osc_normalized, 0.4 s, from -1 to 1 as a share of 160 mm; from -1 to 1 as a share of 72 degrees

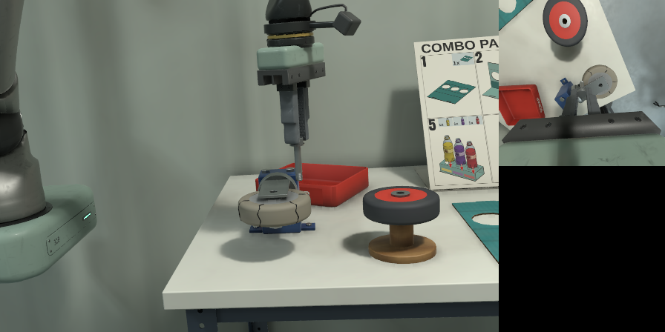R 567 -124 166, 0 0 -100, -44 -90 0, 16. Camera 599 -936 304, -12 97 -22, 99 11 -8

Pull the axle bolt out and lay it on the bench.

[0.337, 0.345, -0.230, -0.003, 0.000, -0.067, 1.00]
